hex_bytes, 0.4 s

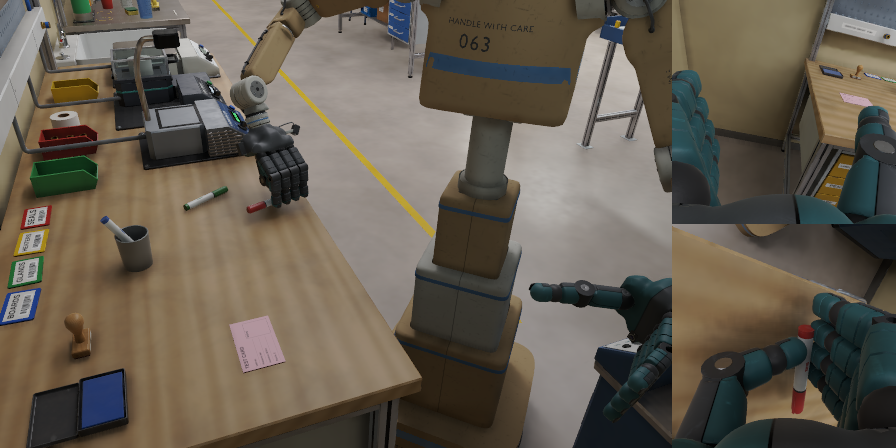R -143 689 1235, 29 89 -35, 59 -46 -67, 4, tips 0 9 165, 43 39 186, 14 39 186, -14 39 186, -43 39 186. L 370 572 582, -92 7 -38, -38 -22 90, 156, tips 0 97 180, 43 -93 183, 14 -93 183, -14 -93 183, -43 -93 183. Camera 721, 0 54 84, 100 0 0

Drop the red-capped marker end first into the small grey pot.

6CF8FE6838D6631AC9FFF8008008008008008008008008008008008008008008008017FA7F2801800800000800800800800800800800800800800800800800800800
